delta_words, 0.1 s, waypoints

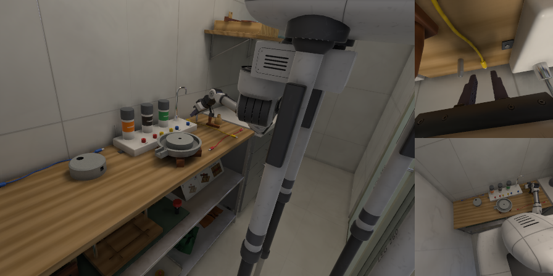R -41 460 1320, -53 73 42, -59 4 -81, 28. Base. Camera 1325, 4 43 90, 100 -10 0

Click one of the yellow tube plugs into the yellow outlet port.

R left 3 down 6 away 12 tipnear 1 cw 3 tipleft 3 B500500500
